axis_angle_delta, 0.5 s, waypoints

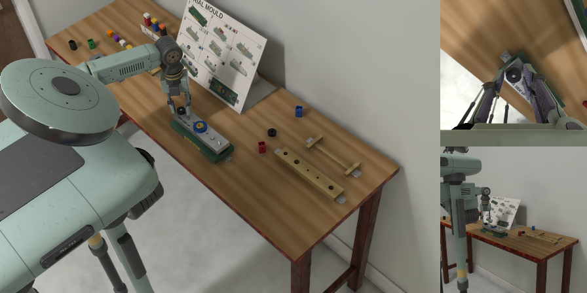R 578 283 79, 0 -1 -100, 75 -66 0, 37. Base. Camera -108 -880 1437, 37 53 -76, 75 -66 -9

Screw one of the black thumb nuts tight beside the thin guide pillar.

position: 0.0 0.0 0.0; rotation: 0.00 0.00 1.00 64.3
base: 0.0 0.0 0.0
